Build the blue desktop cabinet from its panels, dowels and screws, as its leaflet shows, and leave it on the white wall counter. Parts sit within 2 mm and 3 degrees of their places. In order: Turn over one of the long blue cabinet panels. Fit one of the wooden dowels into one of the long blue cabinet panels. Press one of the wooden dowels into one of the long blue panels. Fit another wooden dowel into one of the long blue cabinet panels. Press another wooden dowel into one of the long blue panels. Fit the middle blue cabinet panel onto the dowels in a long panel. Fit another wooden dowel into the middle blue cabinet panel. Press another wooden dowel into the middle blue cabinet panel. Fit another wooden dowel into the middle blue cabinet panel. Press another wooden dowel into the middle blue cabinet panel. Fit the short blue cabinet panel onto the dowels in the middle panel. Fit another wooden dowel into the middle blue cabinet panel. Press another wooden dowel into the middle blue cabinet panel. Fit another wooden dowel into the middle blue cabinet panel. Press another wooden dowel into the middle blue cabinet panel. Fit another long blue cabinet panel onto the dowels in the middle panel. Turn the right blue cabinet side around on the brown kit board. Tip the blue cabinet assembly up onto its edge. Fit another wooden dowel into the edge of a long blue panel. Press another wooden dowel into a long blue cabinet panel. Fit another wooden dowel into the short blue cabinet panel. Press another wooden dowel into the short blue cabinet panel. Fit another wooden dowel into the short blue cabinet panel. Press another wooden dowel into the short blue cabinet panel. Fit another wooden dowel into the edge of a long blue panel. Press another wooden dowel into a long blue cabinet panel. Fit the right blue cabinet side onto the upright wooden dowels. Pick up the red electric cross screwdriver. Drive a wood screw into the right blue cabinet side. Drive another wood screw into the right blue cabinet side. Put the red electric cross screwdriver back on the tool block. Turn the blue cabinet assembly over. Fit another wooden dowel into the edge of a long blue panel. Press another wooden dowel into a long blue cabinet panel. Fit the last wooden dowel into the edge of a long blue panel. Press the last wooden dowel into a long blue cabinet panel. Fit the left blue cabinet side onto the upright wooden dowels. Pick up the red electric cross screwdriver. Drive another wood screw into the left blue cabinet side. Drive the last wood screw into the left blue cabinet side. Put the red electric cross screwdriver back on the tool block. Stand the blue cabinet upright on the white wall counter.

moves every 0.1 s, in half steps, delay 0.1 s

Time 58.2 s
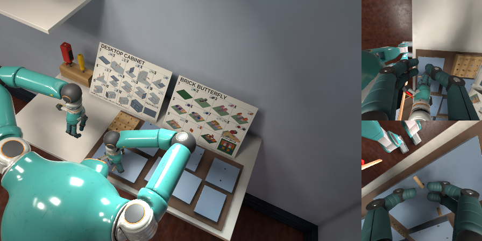C554 R465812404501600500438500579018t500482629i512517630m488517630e534728390 L427767419497600495541506591013t500516646i512486646m488486647e355712437

hold
hold
hold
R501502498499506502500
R501504498499510502500
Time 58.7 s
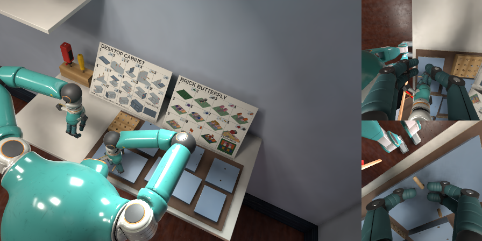C554 R465812404500600500439500579018t500482629i512517630m488517630e534728390 L427767419497600495541506591013t500516646i512486646m488486647e355712437

R501504498500508500500
R500502500500506500500
R500502500
hold
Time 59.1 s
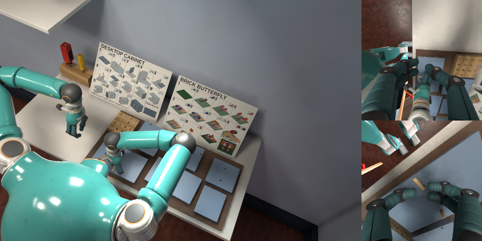C554 R465813404500600500443500582018t500482629i512517630m488517630e534729390 L427767419497600495541506591013t500516646i512486646m488486647e355712437

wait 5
R500502500500502500500
R500504500
R500504500
R500504500
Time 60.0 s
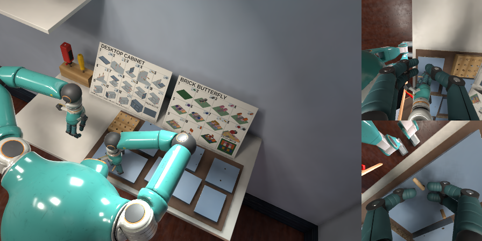C554 R465813404500600500444500583018t500482629i512517630m488517630e534730390 L427767419497600495541506591013t500516646i512486646m488486647e355712437

R500504500
R500504500
hold
R498504499
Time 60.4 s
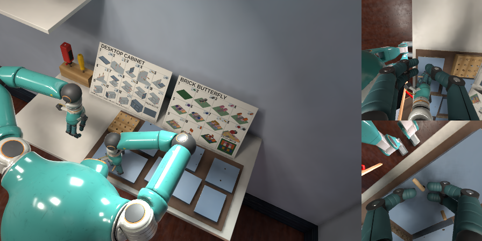C554 R465814404500600500444500583018t500482629i512517630m488517630e534730390 L427767419497600495541506591013t500516646i512486646m488486647e355712437

hold
R500504500
hold
R500500500
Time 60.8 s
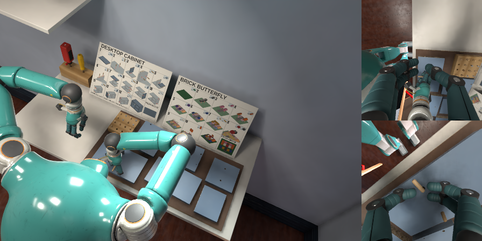C554 R465815404500600500444500583018t500482629i512517630m488517630e534731390 L427767419497600495541506591013t500516646i512486646m488486647e355712437

Rt500500501
hold
hold
hold
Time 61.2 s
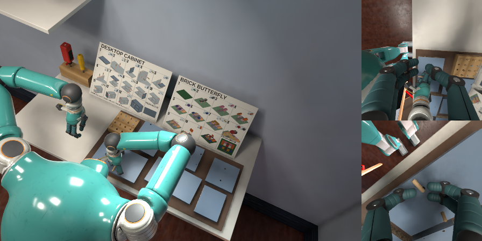C554 R465815404500600500444500583018t500482629i512517630m488517630e534731390 L427767419497600495541506591013t500516646i512486646m488486647e355712437

hold
hold
hold
R502500501
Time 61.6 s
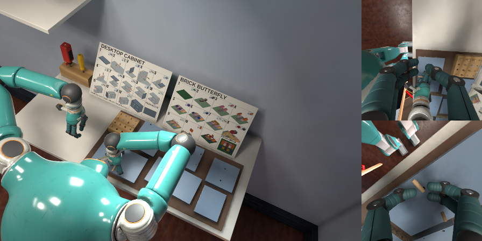C554 R465815404500600500444500583018t500482629i512517630m488517630e534731390 L427767419497600495541506591013t500516646i512486646m488486647e355712437

R502500501500498500500
R502500501
hold
hold
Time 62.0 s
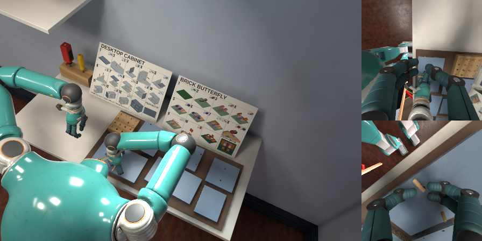C554 R465815404500600500443500582018t500482629i512517630m488517630e534731390 L427767419497600495541506591013t500516646i512486646m488486647e355712437

hold
Rt500505500i500496500m500495500
hold
Ri500495500
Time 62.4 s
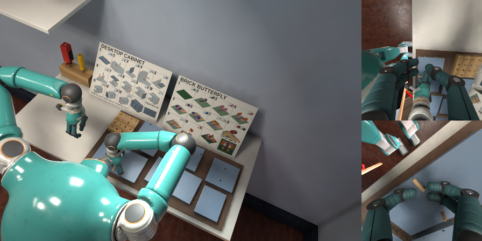C554 R465815404500600500443500582017t500483630i512517630m488516630e534731390 L427767419497600495541506591013t500516646i512486646m488486647e355712437

Rt500503500i500495500m500495500
Rt500503500i500495500m500495500
Rt500503500i500495500m500495500
Rt500504500i500495500m500495500
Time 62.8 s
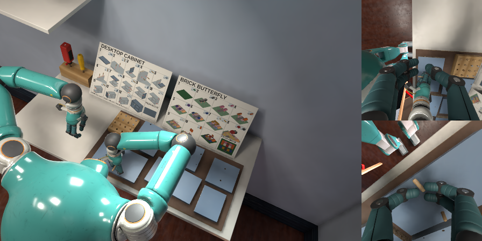C554 R465815404500600500443500582004t500488630i512510630m488509630e534731390 L427767419497600495541506591013t500516646i512486646m488486647e355712437

R500502500t500504500i500495500m500495500
Rt500499500i500500501m500499500
Rt500500499i500499499m500500499
Rt500501498i500498498m500500499
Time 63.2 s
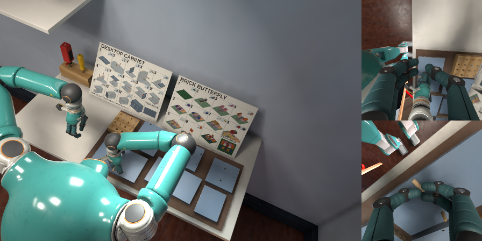C554 R465815404500600500443500582000t500491630i512507631m488505630e534731390 L427767419497600495541506591013t500516646i512486646m488486647e355712437

Rt500502498
R500502500t500503499i500497499m500498500
hold
R500502500
hold
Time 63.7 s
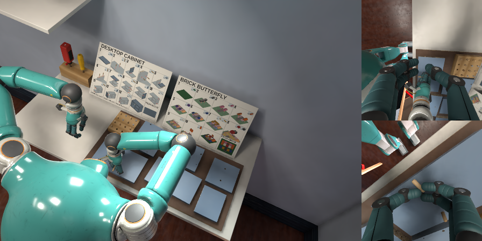C554 R465815404500600500443500582000t500491629i512507630m488504630e534731390 L427767419497600495541506591013t500516646i512486646m488486647e355712437

hold
hold
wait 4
R500498500
R500494500501500498500
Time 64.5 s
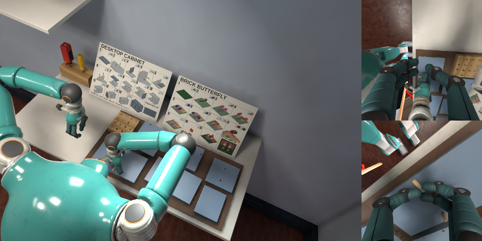C554 R465815404500600500443500582000t500491629i512507630m488504630e534731390 L427767419497600495541506591013t500516646i512486646m488486647e355712437

R500488500
R500482500
R500480500
R500482500i500496498
